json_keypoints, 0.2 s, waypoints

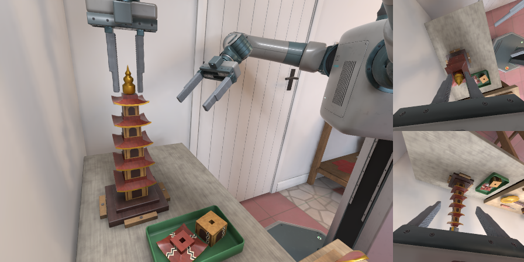R 557 147 268, 41 65 -64, -84 54 0, 110. L 666 319 322, 0 0 -100, -86 -51 0, 39. Base. Camera 403 718 396, 22 -91 -35, -96 -26 6
{"right": {"points": [506.9, 69.7, 344.7, 611.3, 112.3, 267.9, 502.1, 182.1, 267.6]}, "left": {"points": [666.0, 319.1, 442.3, 640.3, 304.0, 322.4, 691.4, 334.0, 322.3]}, "base": [0.0, 0.0, 0.000]}

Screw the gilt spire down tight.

{"right": {"points": [507.0, 69.6, 344.4, 611.4, 112.3, 267.7, 502.2, 182.0, 267.4]}, "left": {"points": [665.0, 318.2, 442.0, 657.9, 311.8, 322.0, 672.8, 325.6, 322.1]}, "base": [0.0, -0.1, 0.000]}
